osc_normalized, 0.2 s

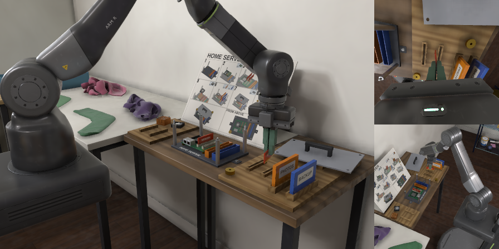R 567 -260 77, 0 -1 -100, 34 -94 0, 2. Base. Camera -114 -820 446, 56 76 -32, 80 -60 -2

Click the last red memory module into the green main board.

[-0.014, 0.265, 0.047, -0.001, 0.000, -0.075, 1.00, 0.000, 0.000, 0.000]
